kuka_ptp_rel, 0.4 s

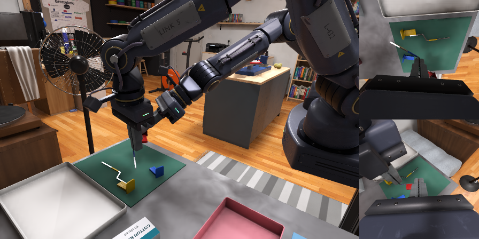R joints -55 84 -3 48 -46 16 45, 513 441 101, 53 57 -63, 73 -68 0, 1. L joints 35 36 4 74 -16 63 50, 480 504 87, 1 -13 -99, 97 -25 4, 2. Torso joints 541. Camera 155 846 356, 47 -79 -39, -85 -52 4

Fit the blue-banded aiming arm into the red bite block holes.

R: PTP_REL {A1 -0.07, A2 0.14, A3 0.09, A4 -0.47, A5 -0.04, A6 0.57, A7 -0.18}
R: GRIP(15.3)
L: PTP_REL {A1 -0.04, A2 0.06, A3 0.00, A4 -0.11, A5 0.00, A6 0.05, A7 0.02}
L: GRIP(0.3)
